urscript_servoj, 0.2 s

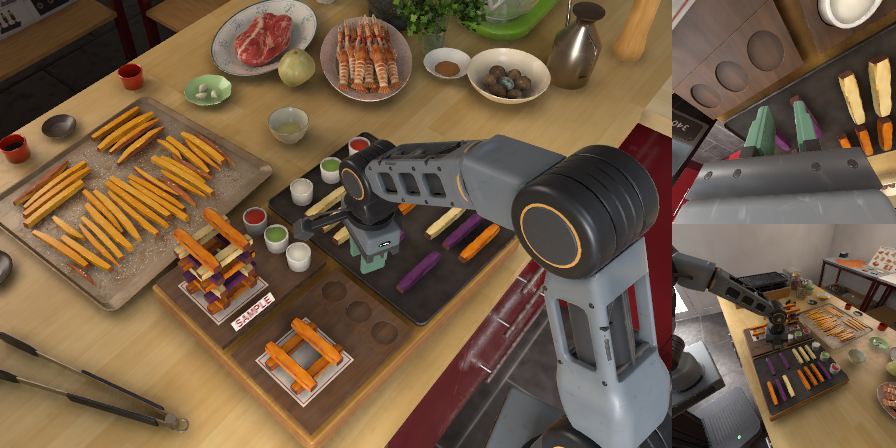R joints 22 20 109 1 51 -76, 454 -161 109, 1 1 -100, 80 -59 0, 26. Torso joints 535. Camera 196 384 930, 31 -54 -78, -87 -49 -1
servoj([0.3915, 0.3488, 1.9027, 0.0089, 0.8870, -1.3319])
rq_move(183)
set_torso([0.535])

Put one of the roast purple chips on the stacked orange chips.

servoj([0.4422, 0.3819, 1.8722, 0.0102, 0.8827, -1.5510])
